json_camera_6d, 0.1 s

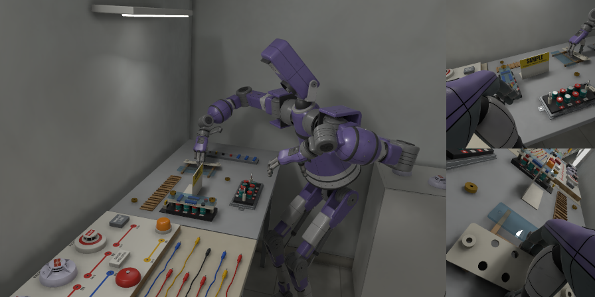R -109 78 1917, -4 94 35, -22 33 -92, 47, tips 14 14 125, 24 79 126, 6 73 125, -10 42 56. L 231 83 1314, 6 71 70, 97 14 -22, 96, tips 15 12 123, 21 -106 124, 4 -106 125, -13 -107 122. Base. Camera 1582, 5 -94 -35
{"right": {"position": [-0.109, 0.078, 1.917], "rotation": [0.975, 0.116, -0.189, -0.218, 0.333, -0.917], "gripper": 0.047, "thumb": [0.014, 0.014, 0.125], "index": [0.024, 0.079, 0.126], "middle": [0.006, 0.073, 0.125], "ring": [-0.010, 0.042, 0.056]}, "left": {"position": [0.231, 0.083, 1.314], "rotation": [0.253, -0.688, 0.680, 0.966, 0.137, -0.221], "gripper": 0.096, "thumb": [0.015, 0.012, 0.123], "index": [0.021, -0.106, 0.124], "middle": [0.004, -0.106, 0.125], "ring": [-0.013, -0.107, 0.122]}, "base": [0.000, 0.000, 0.000]}

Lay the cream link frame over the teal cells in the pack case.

{"right": {"position": [-0.109, 0.078, 1.917], "rotation": [0.975, 0.116, -0.190, -0.218, 0.333, -0.917], "gripper": 0.066, "thumb": [0.015, 0.005, 0.124], "index": [0.024, 0.089, 0.125], "middle": [0.006, 0.086, 0.125], "ring": [-0.010, 0.041, 0.061]}, "left": {"position": [0.232, 0.082, 1.314], "rotation": [0.253, -0.688, 0.680, 0.966, 0.137, -0.221], "gripper": 0.096, "thumb": [0.015, 0.012, 0.123], "index": [0.021, -0.106, 0.124], "middle": [0.004, -0.106, 0.125], "ring": [-0.013, -0.107, 0.122]}, "base": [0.000, 0.000, 0.000]}
